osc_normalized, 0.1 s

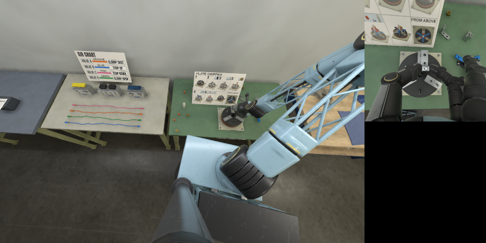R 573 -111 182, 51 4 -86, 15 -99 4, 11, tips 0 -18 175, 30 99 175, 0 17 177, -30 103 173. Camera -3 218 1072, 37 9 -92, 23 -97 0

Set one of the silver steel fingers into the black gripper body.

[0.002, 0.015, -0.022, 0.000, 0.000, 0.000, 1.00, 0.000, 0.000, 0.000, 0.000, 0.000, 0.000, 0.000, 0.000, 0.000, 0.000, 0.000, 0.000]
